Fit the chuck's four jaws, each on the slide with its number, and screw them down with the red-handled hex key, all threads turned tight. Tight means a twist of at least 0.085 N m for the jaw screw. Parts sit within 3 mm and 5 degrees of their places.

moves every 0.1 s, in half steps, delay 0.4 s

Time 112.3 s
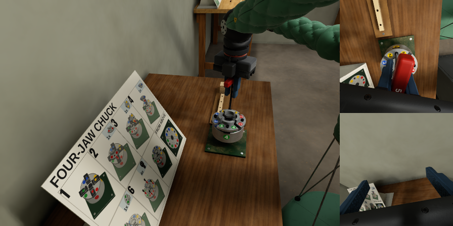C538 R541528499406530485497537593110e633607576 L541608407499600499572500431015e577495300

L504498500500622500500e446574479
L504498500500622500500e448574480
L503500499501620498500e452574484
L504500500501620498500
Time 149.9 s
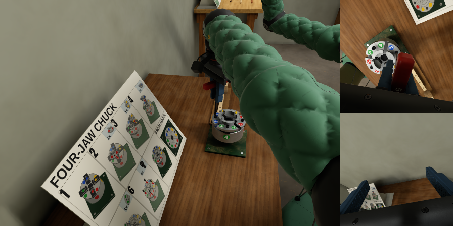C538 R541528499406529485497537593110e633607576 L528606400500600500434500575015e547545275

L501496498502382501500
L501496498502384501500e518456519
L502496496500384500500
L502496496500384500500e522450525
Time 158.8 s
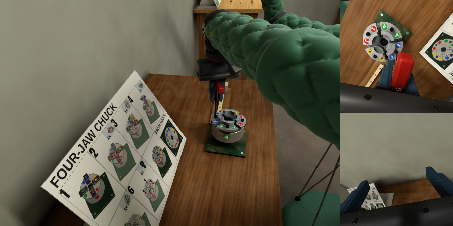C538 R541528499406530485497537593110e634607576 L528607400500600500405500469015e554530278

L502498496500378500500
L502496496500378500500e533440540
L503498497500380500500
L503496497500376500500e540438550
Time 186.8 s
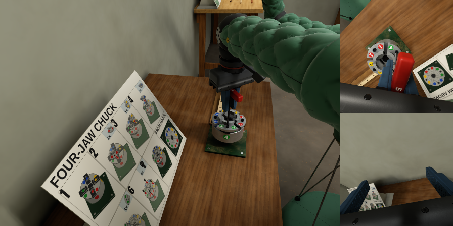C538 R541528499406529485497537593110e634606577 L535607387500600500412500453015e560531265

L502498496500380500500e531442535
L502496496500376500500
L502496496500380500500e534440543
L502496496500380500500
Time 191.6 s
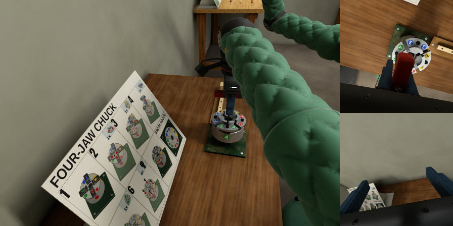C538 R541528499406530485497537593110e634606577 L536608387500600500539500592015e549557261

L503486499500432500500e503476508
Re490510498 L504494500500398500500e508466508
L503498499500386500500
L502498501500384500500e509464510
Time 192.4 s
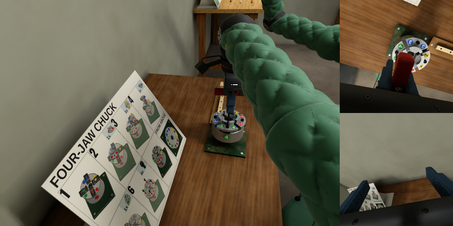C538 R541528499406529485497537593110e633607576 L536607387500600500496500600015e551552262

L500498500500386500500e514458513
L501496498500384500500e516456513
L501496498500386500500e515458515
L501496498500382500500e516454518
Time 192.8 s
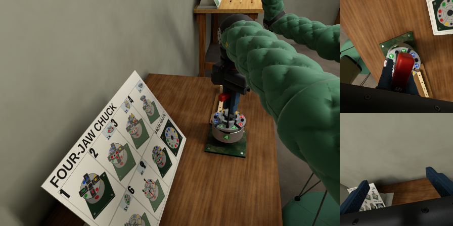C538 R541528499406529485497537593110e633607576 L536607387500600500429500571015e553545262

L501498498500384500500
L501498498500386500500e518456519
L500498496500382500500
L502496496502380501500e525446524
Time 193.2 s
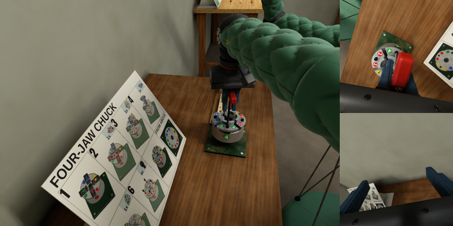C538 R541528499406530485497537593110e633607576 L536607387500600500402500481015e559532265

L502496496502380501500
L502496496500378500500e529442534
L502498496500376500500
L502496496500378500500e534440543
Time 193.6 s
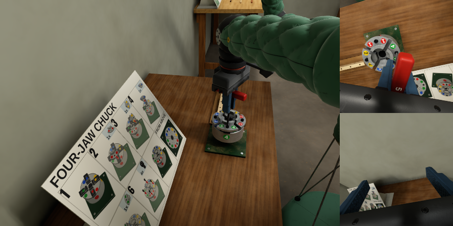C538 R541528499406530485497537593110e633607576 L535607387500600500440500420015e563525267

L502498496500378500500
L503496497500378500500e539436551
L504496495500410500500
L502496496500460500500
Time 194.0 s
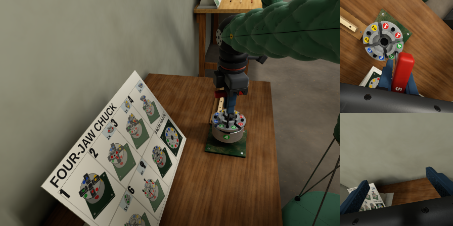C538 R541528499406530485497537593110e633607576 L535607387500600500536500407015e573508274

L502498496500490500500
hold
hold
L503498499500476500500
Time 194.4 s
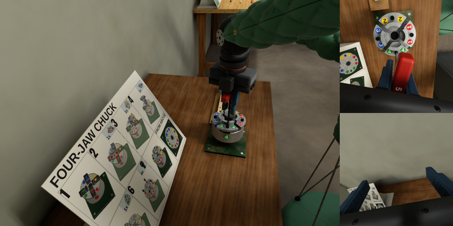C538 R541528499406529485497537593110e633607576 L535607387500600500584500446015e580499280

L503498499502436501500e519468541
L503498499502434501500
L503498497499466502500
L502502496
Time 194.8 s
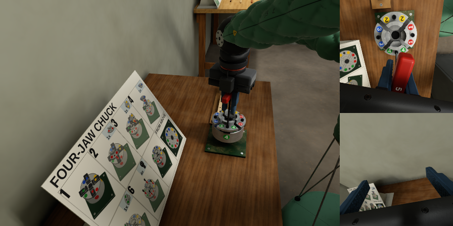C538 R541528499406530485497537593110e633607576 L535607386500600500588500452015e581498281

L500504496
L501504498
L503504499
hold
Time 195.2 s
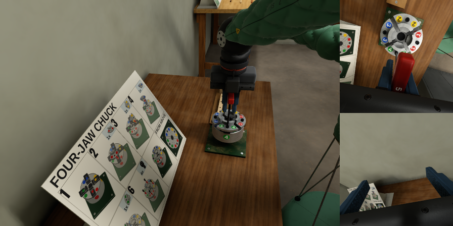C538 R541528499406529485497537593110e633607576 L536607387500600500598500481015e585492286

hold
hold
L502500496500508500500
L501500498500550500500
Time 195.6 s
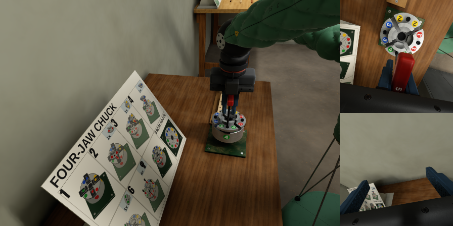C538 R541528499406529485497537593110e633607576 L535608386500600500598500480015e584493286

L501498498500596500500e446560459
L499498497501618498500e441572455
L500498500503620499500
L500498500502622501500e444574463
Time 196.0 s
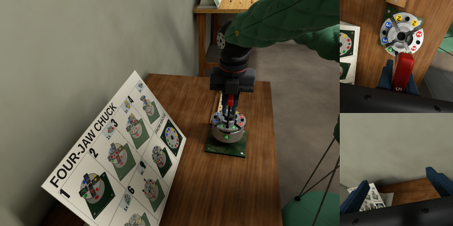C538 R541528499406529485496537593110e633607576 L535608387499600500597500474015e584493286

L502498501502620501500
L502498501500622500500e451568477
L502498501500620500500e458566482
L504500502500622500500e459566485
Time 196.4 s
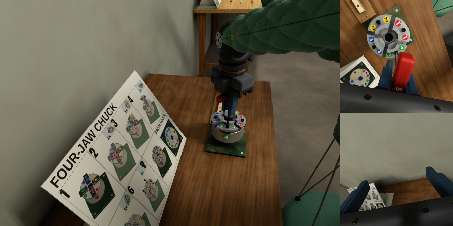C538 R541528499406530485497537593110e633607576 L535608387500600500535500406015e572509273

L504500500502620501500e461564485
L504500500502620501500
L505498498500618500500e465560491
L505500498500616500500e469554496
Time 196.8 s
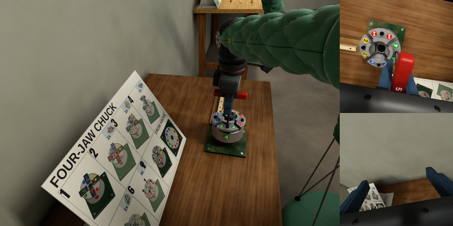C538 R541528499406530485496537593110e633607576 L535608387500600500449500414015e564522268

L503500497500614500500
L503500497500616500500e471554501
L503498497498614499500
L503498497500614500500e476548501
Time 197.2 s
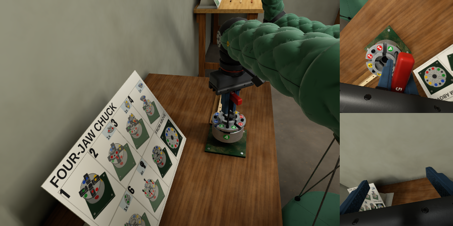C538 R541528499406530485497537593110e633607576 L535608387499600501404500473015e559531265

L504498495500618500500
L504500495500614500500e478546501
L502500494500612500500
L502500496500616500500e481542505
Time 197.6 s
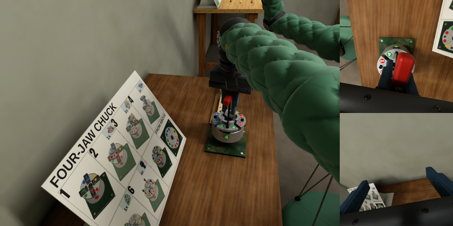C538 R541528499406529485497537593110e633607576 L536608387500600500417500555015e555541263

L502500496500616500500
L502498496500616500500e482542506
L502498496500614500500
L502496496502594501500e487534505
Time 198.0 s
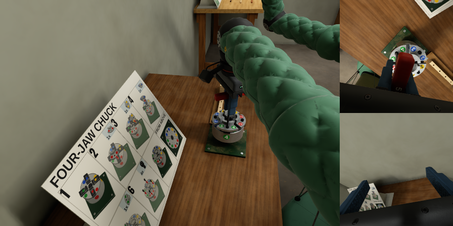C538 R541528499406530485497537593110e634607576 L536609387501600500496500600015e551553261

L502488496502546501500
L502482496500486500500
L503486499499432502500e503476508
L504494502499398502500e508464508
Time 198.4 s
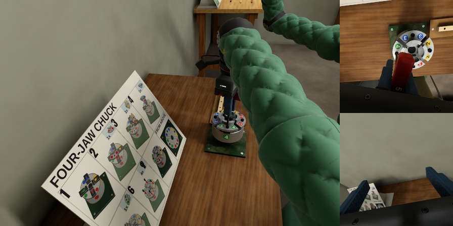C538 R541528499406530485497537593110e633607576 L536609387500600500564500577015e548559261

L504498502500386500500
L503498499500384500500e509464508
L501498498500384500500
L501496498500386500500e511462509
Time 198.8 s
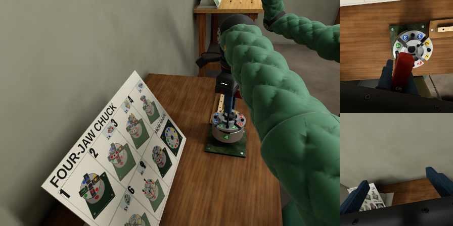C538 R541528499406529485497537593110e634607576 L536607387500600500537500593015e550555261

L502498501500386500500
L502496501500384500500e512458512
L501498498500386500500
L501496498502382501500e516456513
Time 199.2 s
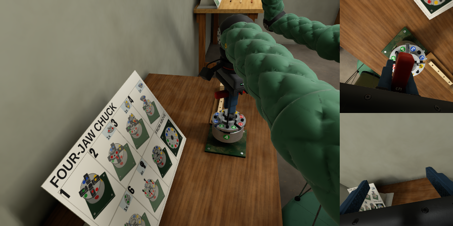C538 R541528499406529485497537593110e633607576 L536607387500600500455500589015e553547262

L501498498500386500500e517456516
L501496498500382500500
L501498498500382500500e518454519
L501496498500384500500
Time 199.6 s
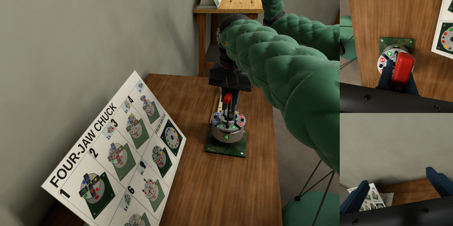C538 R541528499406530485497537593110e634607576 L536607387500600500403500525015e557538263

L501496498500384500500e521450522
L500498496500382500500e524448525
L502498496502378501500
L502496496502378501500e528444532
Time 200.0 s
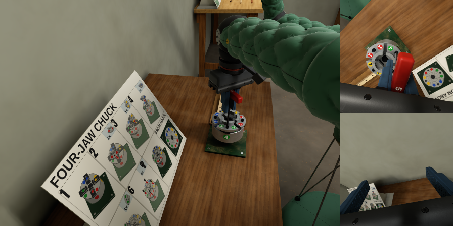C538 R541528499406529485497537593110e633607576 L535607387500600500419500442015e562527266

L502496496500378500500
L502496496500378500500e534440543
L502498496500378500500
L503496497500380500500e539438551
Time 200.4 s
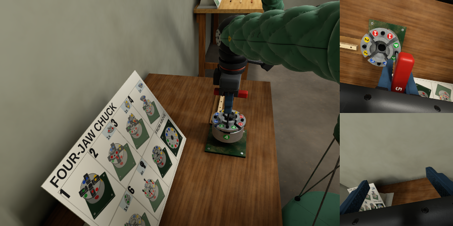C538 R541528499406529485497537593110e633607576 L535607387500600501482501402015e567518269

L503496497500410500500
L503496497499460502500
hold
hold
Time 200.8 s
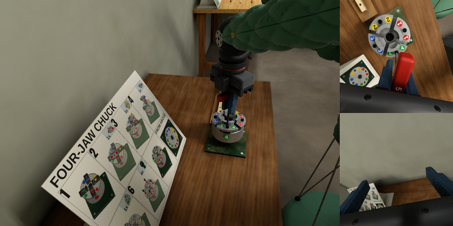C538 R541528499406530485497537593110e633607576 L535607387500600500574500433015e578501279

L502498496500494500500
L503498499501460498500e508484527
L504498500503430499500
L504498500502448501500
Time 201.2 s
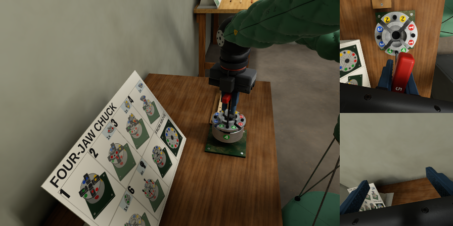C538 R541528499406530485497537593110e633607576 L535607386500600500585500447015e581498281

L503500497
L500502496500496500500
L500504496
L503504499
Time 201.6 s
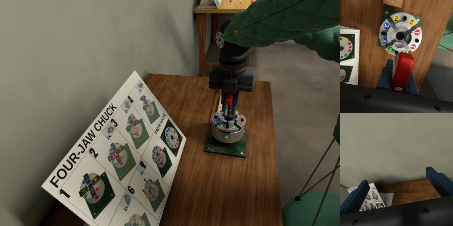C538 R541528499406529485497537593110e633607576 L535607387500600501598500479015e585493285

L503506499
hold
hold
hold
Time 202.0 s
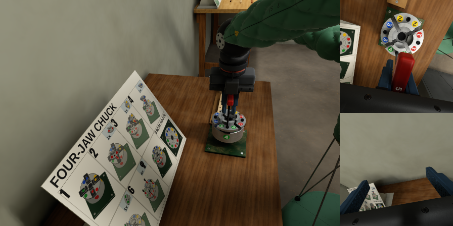C538 R541528499406530485497537593110e633607576 L535608386500600501598500481015e584493285

L501500498500548500500e468528484
L501498498500594500500
L501498498502612501500e441568455
L501498498503614499500
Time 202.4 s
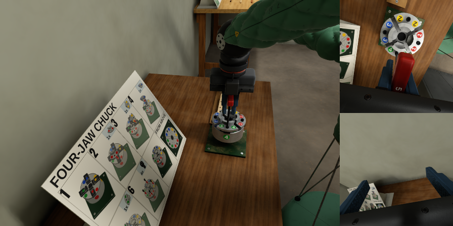C538 R541528499406529485497537593110e633607576 L535609386500600500598500481015e584493286

L500498500502612501500e449568467
L502500501502614501500
L502498501502612501500e454566476
L502498501500614500500
